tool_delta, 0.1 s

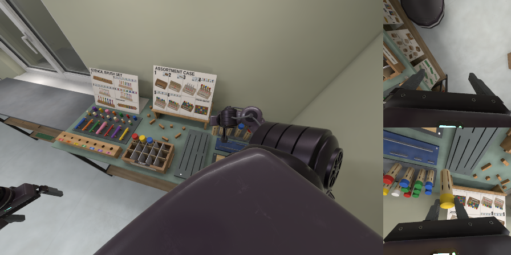R 138 562 440, -3 83 56, -100 1 -7, 35. L -557 565 49, 0 100 0, -76 0 -65, 110. Base. Head -41 54. Camera 1632, 0 81 58, 100 0 0

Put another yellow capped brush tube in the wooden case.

R502556497494500492497 L500500500500500500500 B500500500
